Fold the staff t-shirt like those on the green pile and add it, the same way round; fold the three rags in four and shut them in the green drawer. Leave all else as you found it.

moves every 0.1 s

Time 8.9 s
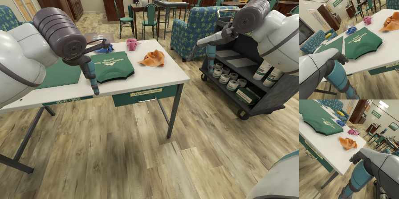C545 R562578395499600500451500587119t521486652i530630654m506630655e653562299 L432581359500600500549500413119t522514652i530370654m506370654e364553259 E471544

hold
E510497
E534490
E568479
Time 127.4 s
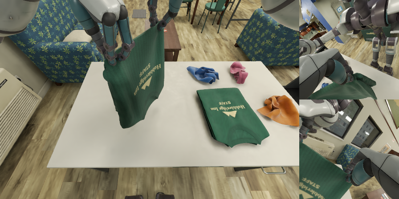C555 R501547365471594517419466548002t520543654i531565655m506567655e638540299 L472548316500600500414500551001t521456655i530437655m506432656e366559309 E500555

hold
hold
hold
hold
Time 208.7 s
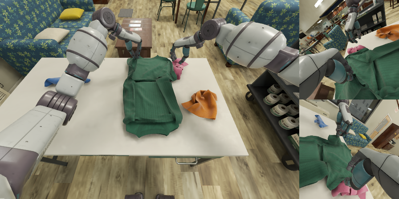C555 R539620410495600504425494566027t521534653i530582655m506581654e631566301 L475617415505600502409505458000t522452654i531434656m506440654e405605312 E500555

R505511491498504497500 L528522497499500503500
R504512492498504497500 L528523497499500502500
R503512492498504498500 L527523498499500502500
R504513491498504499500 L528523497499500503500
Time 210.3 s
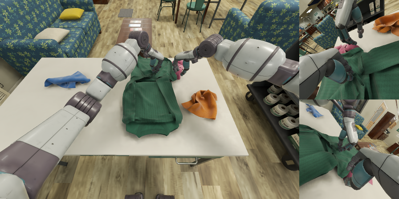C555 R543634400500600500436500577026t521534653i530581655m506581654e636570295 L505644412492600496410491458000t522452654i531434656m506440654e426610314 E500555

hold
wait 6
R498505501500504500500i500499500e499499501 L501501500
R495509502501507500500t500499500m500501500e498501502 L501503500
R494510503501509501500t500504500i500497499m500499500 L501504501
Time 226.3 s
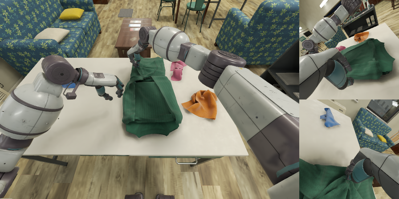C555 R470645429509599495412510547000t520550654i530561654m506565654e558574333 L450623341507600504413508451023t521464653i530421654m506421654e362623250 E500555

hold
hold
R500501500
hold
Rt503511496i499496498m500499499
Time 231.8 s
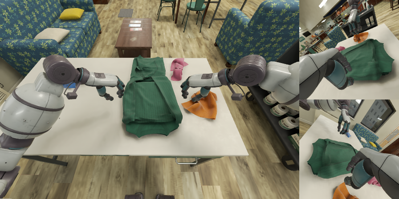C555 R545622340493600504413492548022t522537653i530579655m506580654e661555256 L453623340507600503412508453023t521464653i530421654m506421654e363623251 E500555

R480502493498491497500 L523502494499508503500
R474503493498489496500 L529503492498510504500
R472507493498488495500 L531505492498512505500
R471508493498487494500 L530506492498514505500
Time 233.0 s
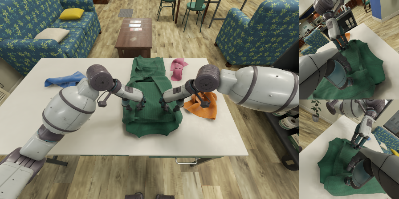C555 R524640334505600499402505521022t522537653i530579655m506580654e647569280 L474640333495600499402495479023t521464653i530421654m506421654e376629263 E500555

R502506501 L498506500
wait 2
L500500500
R500501500
L500501500
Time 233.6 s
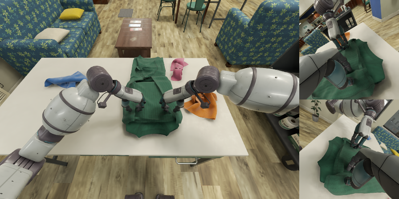C555 R524641334505600499402505521022t522537653i530579655m506580654e647570280 L474641333495600499402495479023t521464653i530421654m506421654e375629261 E500555

R500501500 L500501500
R500501500 L500501500
R500502500 L500501500
Rm500499500 L500502500
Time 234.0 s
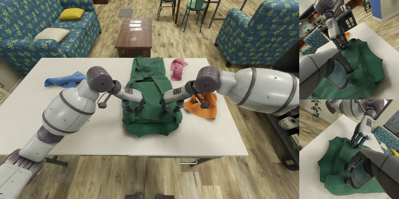C555 R524642334505600499402505521022t522537653i530579655m506580654e647570280 L474642333495600499402495479023t521464653i530421654m506421654e375629261 E500555

hold
R501501500t500502500i500498500 L500501500t500498500m500502500
Rt500505500i500495500m500496500 Lt500495500i500503500m500505500
R502501499 L499500500
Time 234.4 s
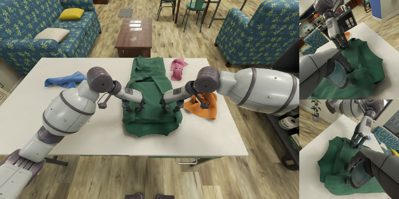C555 R524642334505600499402505521019t522538653i530577655m506579654e647570279 L474642333495600499402495479020t521462653i530421654m506422655e375629261 E500555

R503501499t500504500i500495500m500496500 L498500500t500495500i500504500m500505500
Rt500504500i500495500m500496500 L498501500t500496500i500504500m500505500
R502501500t500504500i500495500m500496500 L498501499t500496500m500505500
R503501500t500504500i500494500m500496500 L498501499t500496500i500504500m500505500
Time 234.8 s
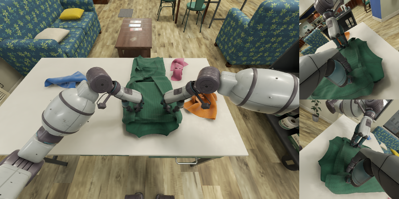C555 R525642333505600499402505521009t522543653i530571655m506574654e648570279 L473642333495600499402495479009t521457653i530426654m506429655e375629260 E500555

Rt500505500i500494500m500495500 L498501500t500496500i500504500m500505500
R503501499t500505500i500493499 L498502500t500496500i500504500m500505500
Rt500505500i500493499m500495500 L498502500t500495500i500504500m500505500
R502501500t500505500i500494499m500495500 L498501500t500495500i500505500m500506500
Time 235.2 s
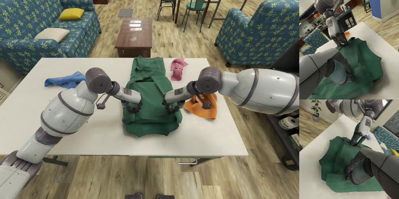C555 R526642333505600499402505521000t521547654i530565655m506569654e648569278 L472643332495600499402495479000t521453653i530430655m506434655e374629260 E500555

R502501500t500506499m500495500 Lt500495500i500505500
Rt500507499m500495500 L499502500t500494500i500506500m500504499
Rt500508499m500494500 Lt500493499i500507499
Rt501504499i500497499m500499499 Lt500497499i500508499
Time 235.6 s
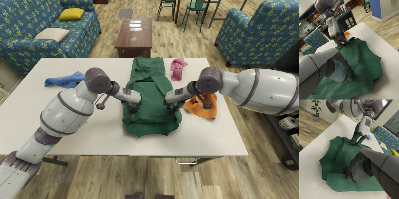C555 R526642333505600499402505521000t521550654i530563655m505564655e648569278 L472643332496600499402495479000t521451655i530433656m506437656e374629260 E500555

Rt501510496i500492497m501497498 L499501501t501490497m500505498
Rt502517494i499487495m501495497 Lt501483494i499511496m501507497
Rt502519493i499486494m501494497 Lt502478492i499513494m501508496
Ri499487495 L500501500i499513494
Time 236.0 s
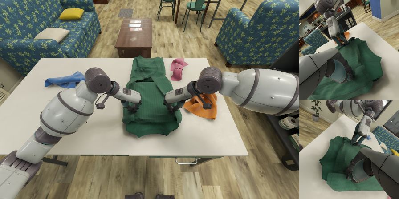C555 R526642333505600499402505521000t520552653i530562655m506564654e648569278 L472643332495600499402495479000t521451654i530434656m506438655e374629260 E500555

hold
L500501500
hold
hold
R499497500 L501497500
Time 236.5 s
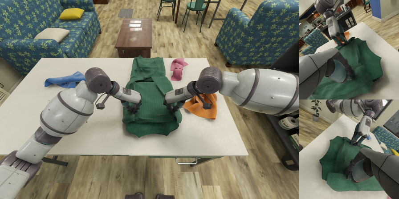C555 R526642333505600499402505521000t520552653i531562655m506564654e648569278 L472643332495600499402495479000t522450654i531433655m506438655e374629260 E500555

R498493499 L502492499
R497487499 L503486499
R496484498 L503483499
R496484498 L504483499
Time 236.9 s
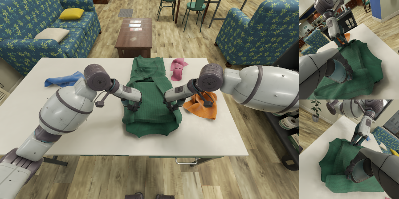C555 R525637333505600499402505521000t520552653i531562655m506564654e648568278 L473637332495600499402495479000t522450654i531433655m506438655e374628262 E500555

R496487498 L504485498
R497490499 L503488498
R498493499 L501492499
L501497500499500500500
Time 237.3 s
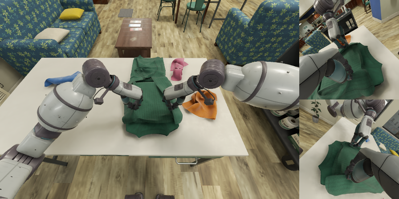C555 R524632332505600499402505521000t520552653i531562655m506564654e648567279 L474632331495600499402495479000t522450654i531433655m506438655e375627265 E500555

R500499499 L500499500
hold
hold
R500500500
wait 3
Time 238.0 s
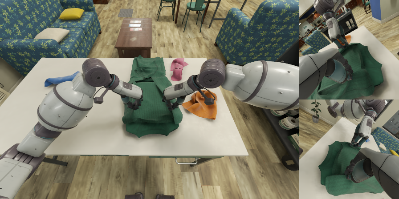C555 R524632332505600499402505521000t520552653i531562655m506564654e648567279 L474632331495600498402495479000t522450654i531433655m506438655e375626266 E500555

R497500499501501504500 L503500499501499497500
R493500497502503508500 L506501498502498492500
R489500495503504512500 L509502496504496488500
R487500494504505514500 L510503496505495486500
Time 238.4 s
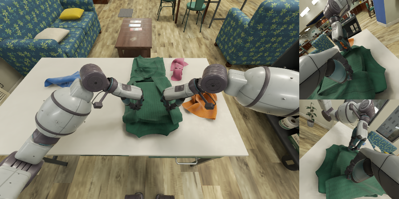C555 R519632331492600502404492525000t520552653i531562655m506564654e650568275 L478633330508600502403508475000t522450654i531433655m506438655e375629259 E500555

R487501495505505515500 L510504495505495485500
R487503495505505516500 L510505496504495484500e506518459
R486506495505505516500 L511507496504495485500
R486509494504505514500 L511509496505495487500
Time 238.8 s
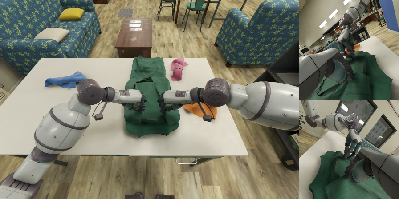C555 R513634329471595510410469531000t520552653i531562655m506564654e653572267 L483635329529595510410531470000t522450654i531433655m506438655e377636243 E500555

R488510494504504511500 L509509496505495489500
R490511496504504509500 L507508497504496491500
R493509497503503507500 L504507497502497493500
R495507498501502505500 L503505498501498496500
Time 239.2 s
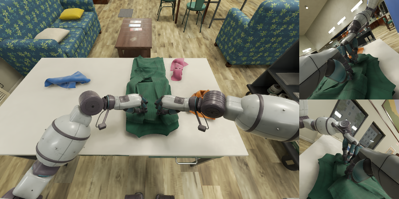C555 R509637328460590516416457534000t520552653i531562655m506564654e653578263 L486638328540590516416543466000t522450654i531433655m506438655e380640231 E500555

L502503500501499498500
R499502500501500501500
hold
hold
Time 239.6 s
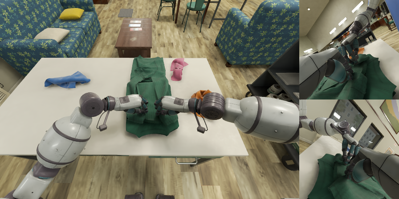C555 R508638328459590517417456534000t520552653i531562655m506564654e653579262 L487638328541590517417544466000t522450654i531433655m506438655e380641229 E500555

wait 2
R500501500 L500501499
R501503500 L499502499
R501503500 L499503500
R500503499 L499503500
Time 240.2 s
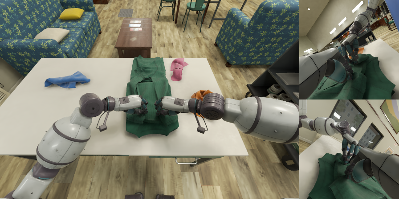C555 R508639328459590517417456534000t520552653i531562655m506564654e653579262 L486639328541590517417544466000t522450654i531433655m506438655e380641229 E500555

R500502499
hold
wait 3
Rt503515495i498490496m500496498 Lt501482494i498512496m500505497
Rt502504497i499500499m500504499 Lt501494497i499503498m500496499
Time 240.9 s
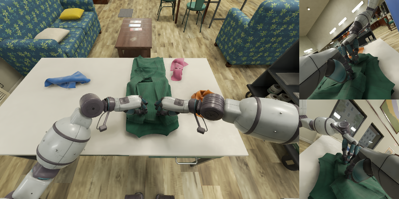C555 R508640327459590517417456534000t520552653i531562655m506564654e653579262 L486639328541590517417544466000t522450654i531433655m506438655e380641228 E500555

Rt501490500i500510501m500512500 Lt500508499i499489501m500488500
Rt502489500i499510499m500513500 Lt500512499i500490499
Rt502486501i500513500m500511501 Lt500514500i500487500m500486500
Rt500492501i499510500 Lt500508500i500495499m500492500
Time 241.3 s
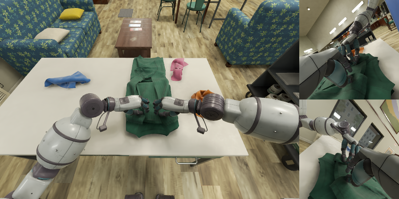C555 R508640327459590517417456534011t522542653i530572654m506576654e653579262 L486639328541590517417544466015t521460653i530423655m506426655e380641228 E500555

Rt500496500 Li500498500m500496500
hold
Rt500499500 Li500501500
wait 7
Rt500499500
hold
hold
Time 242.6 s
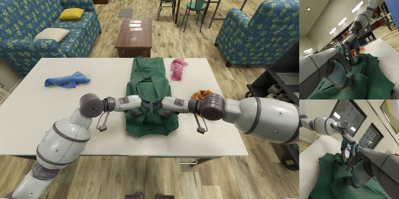C555 R508640327459590517417456534020t521538653i530578655m506578654e653579262 L486639328541590517417544466021t521463653i530422655m506422655e380641228 E500555

R503490500 L498489500
R506478500t500497500i500502500m500502500e506484499 L494478501t500502501i500498500m500498500
R510470502499503499500t500496500i500504500m500504500e509480495 L489470502500498501500t500504501i500496500m500496500
R514469504498506498500 L484469504498495502500t500503500
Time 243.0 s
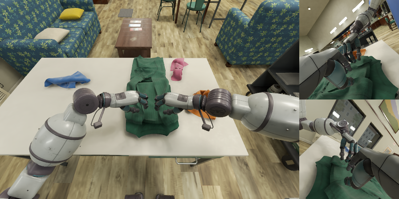C555 R512630328460590517418457537026t521535653i530581655m506581654e655574260 L483630329539590517417543464026t521465654i530419655m506419655e378639231 E500555

R516472514497509496500 L481472514497491503500
R517479525497512495500 L479480525496487504500e499497521
R516486536497514495500 L479486535496486505500e503498525
R516489541497513496500 L479488540497487505500e504496529
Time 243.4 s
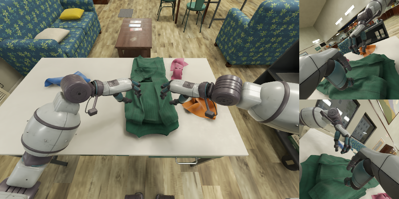C555 R518622337468593519422463551028t521534653i530582655m506582654e656571260 L475622338532593518422537450028t521466653i530418655m506418655e376637240 E500555

R514491544497512496500 L481490543497489504500e505495532
R512493544497511496500 L483493543497490504500
R511493544498510496500 L485493544498490504500
R511494545498510496500 L486494544498489504500
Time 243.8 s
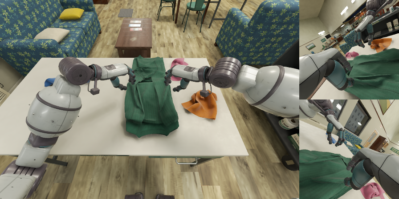C555 R525618358477596518430471566028t521534653i530582655m506582654e653573267 L466618359523596518430529435028t521466653i530418655m506418655e379634254 E500555

R509496546498511496500e486504525 L488495545498489504500
R507496547498511496500 L490496546498489504500
R505497547498511496500 L492497547498489504500e518494534
R503499548498512496500 L495499546498489504500
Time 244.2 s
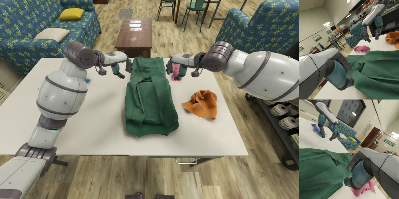C555 R528617376484597517439477576028t521534653i530582655m506582654e646575279 L461617376516597517439523424028t521466653i530418655m506418655e384631269 E500555

R501500548497511496500 L499500546497489503500
R500501548497510497500 L501501547497489503500
R499503548497510498500e474503531 L502503547497490502500
R499505548497510498500e473502531 L502505547497491502500
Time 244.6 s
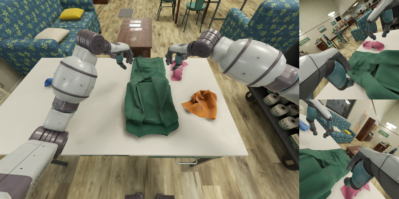C555 R528618398491599512453485587028t521534653i530582655m506582654e635577292 L461618399509599512452515414028t521466653i530418655m506418655e393626284 E500555

R498507548498509497500e471503530 L502507546497491502500
R497509548498509498500e469503529 L502508546498491502500
R497510547497509498500 L503510546498491502500
R496512546497509498500 L503512546498491502500
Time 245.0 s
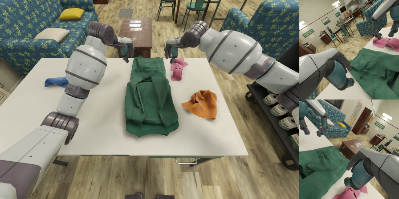C555 R528622418495600507464491593028t521534653i530582655m506582654e622578305 L462621418505600508464509407028t521466653i530418655m506418655e403620298 E500555

R495514546498509498500 L503513545497491502500
R494514547498509498500 L503514544497491502500
R493516546498509498500e458498527 L503515544498491502500
R491517544498508498500e456496526 L504517543498492502500
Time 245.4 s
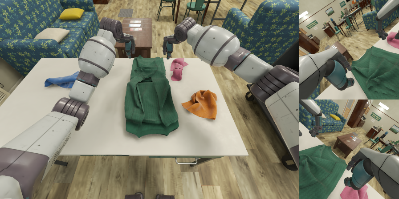C555 R525628438498600503477497597028t521534653i530582655m506582654e605579317 L462627437502600503476503403028t521466653i530418655m506418655e414612309 E500555

R491516539498507498500e457497523 L504516538499493502500
R491515533499507498500 L504515533499494501500
R494511526500505498500 L503512525499495501500
R495507518500503498500 L502507517500496501500
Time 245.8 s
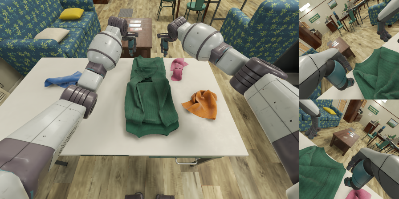C555 R522633450500600499485501599028t521534653i530582655m506582654e588577325 L463633450500600499484499401028t521466653i530418655m506418655e424603318 E500555

R498504509 L501505507
L501503501
R500500500501500500500 L500501500
hold
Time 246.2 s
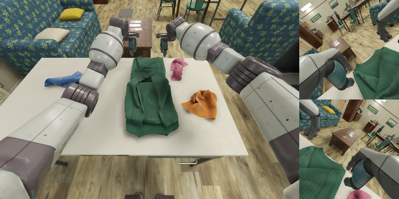C555 R522634452500600499486501599028t521534653i530582655m506582654e584577327 L464633451500600500485500401028t521466653i530418655m506418655e426602320 E500555

R499501500
R497504504501502500500 L503504504501498500500
R495507508501505500500 L505507507501496500500
R493511511502507500500 L508513510501493500500
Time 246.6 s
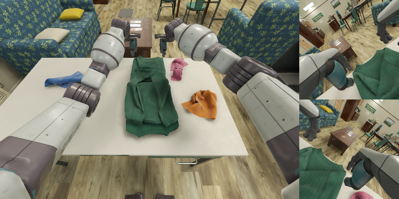C555 R520636454500600500491500600028t521534653i530582655m506582654e582577328 L465635453500600501490501401028t521466653i530418655m506418655e427602320 E500555

R494516512502509500500 L509517512502491500500
R494521509502507500500 L509520510502492500500
R497523506501505500500 L506521507501495501500
R498522503 L504521503
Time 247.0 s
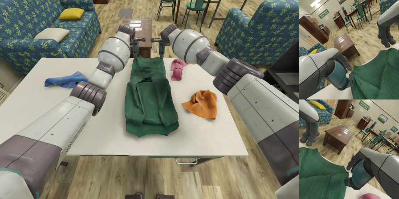C555 R518644458500600502500498600028t521534653i530582655m506582654e574580328 L468644457500600502499502400028t521466653i530418655m506418655e434601321 E500555

R499519502 L501518502
R499514501e496503499 L500514501
R500509500e500501500 L501508500
R501505500e500501499 L501504499
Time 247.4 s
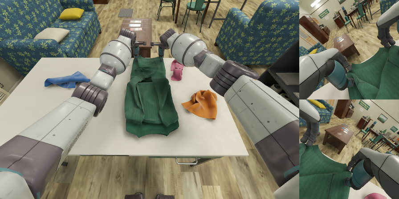C555 R518650458500600502500498600028t521534653i530582655m506582654e571582328 L468649457499600502499502400028t521466653i530418655m506418655e435602320 E500555

Re500501499
hold
L499501500
hold
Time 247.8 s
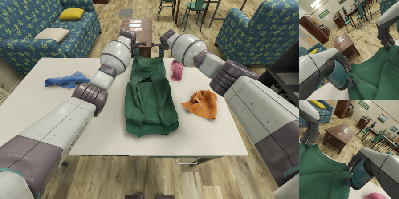C555 R518650458500600502500498600028t521534653i530582655m506582654e571582328 L468649457499600502499502400028t521466653i530418655m506418655e435602320 E500555

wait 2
L500501500
R500502500 L500502500
R500503500 L500503500
R499504500 L501504500
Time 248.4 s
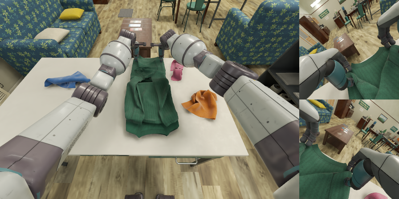C555 R518651458500600502500498600028t521534653i530582655m506582654e571582328 L468650457499600502499502400028t521466653i530418655m506418655e435602320 E500555

R499504500 L501504500
R500504500 L500503500
R500504500 L500503501
L500504501
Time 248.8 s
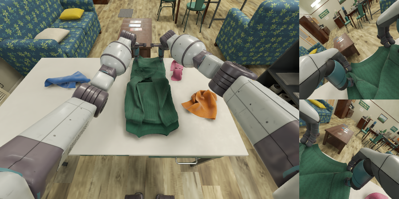C555 R518651459500600502500498600028t521534653i530582655m506582654e570583329 L468651457499600503499503400028t521466653i530418655m506418655e435603321 E500555

R500504500 L500504501
L499505500
R501505500 L500505500
Rt501500500 L500504501
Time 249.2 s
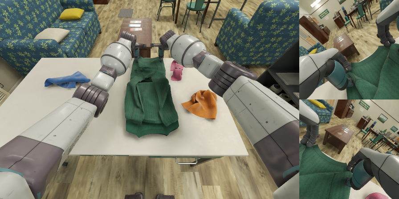C555 R518651459500600502500498600028t521534653i530582655m506582654e570583329 L468653457499600503499503400028t521466653i530418655m506418655e436603320 E500555

R500504500t501504500i500495499m500497500 L500505500t500497500i500504500m500504500
R500505499t500504500i500494499m500495500 L500505499t500495500i500506500m500505500
R500505498i500494500 L499504498i500506500m500505500
R500505498t500504500m500495500 L499505498t501496500i500506500m500505500
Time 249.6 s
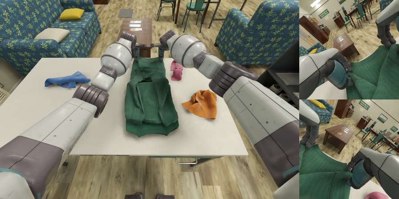C555 R518651458500600502500498600020t521537653i530577654m506578654e571583329 L468653457499600502499502400020t521463653i530423655m506422655e435603320 E500555

R500505498i500496500m500495500 L499505498t500496500i500506500m500506500
R501505498t501503501i500495500m500495500 L500505498i500506500m500506500
R501505498t501503501i500495500m500495500 L500505498t500497500i500507499m500506499
R501506497t501504500i500495500m500494500 L499504498t500496500i500507499m500506499
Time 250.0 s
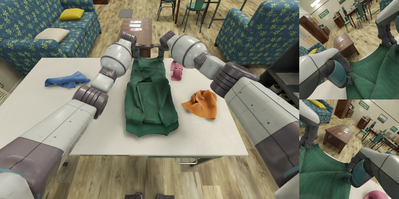C555 R518651457500600502500498600012t521541653i530573655m506574655e572583328 L468653456499600502499502400009t521458653i530429655m506428655e435605319 E500555

R501506497t500505500i500494500m500494500 L499504498i500506500m500506500
R501506497t500505500i500494500m500493499 L499505498t500497500i500505500m500505500
Rt500505500i500493499m500493499 Lt500496501i500506500m500505500
R500506499t500506500i500492499m500492499 L500505499t500496500i500506499m500506499
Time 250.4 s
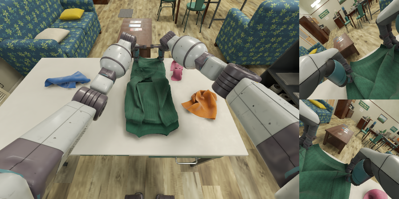C555 R518651456500600503500497600004t521545654i530568656m506570656e574584328 L468653455499600503499503400002t521456653i530434655m505433655e434606319 E500555

Rt500502500i500493499m500497499 Lt500495500m500506499
Rt501509497i499493497m500495497 L499505500t500495499
R501506500t502517495i499489496m501492496 Lt501491497i499508497m501503498
Rt502521493i499487495m501490496 L499506500t502484495i499512495m501505497
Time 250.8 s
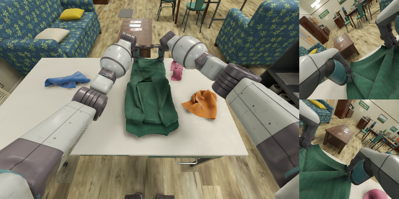C555 R518651456500600503500497600000t521546654i530565655m505568655e574584328 L468653455499600503499503400000t521455654i530436655m505436655e434606318 E500555

R501505500 Lt502479493i499515494m501507496
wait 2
Lm501506497
hold
R501504500 L499504501
R501500500 L499499500
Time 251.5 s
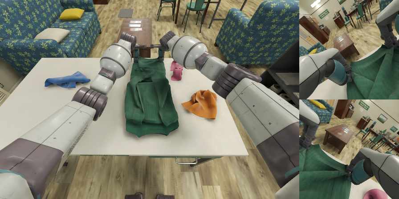C555 R518651456500600503500497600000t521546654i530565655m506566655e574584327 L468653455499600503499503400000t521454654i531436655m506437654e434606318 E500555

R501494499 L499491499
R502485497 L499482498
R502478495 L500473496
R501474492501500500500 L500471492501499500500
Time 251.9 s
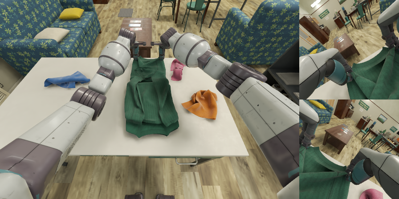C555 R518646454500600502501498600000t521546654i530565655m506564655e578582326 L468647453499600502499502400000t521453654i531436655m506438654e432606317 E500555

R499475490 L500472490
R500476488501500500500e518492497 L500475488501500499500
R499477487501500499500e519491497 L501476487
R500479486e517494496 L500480486
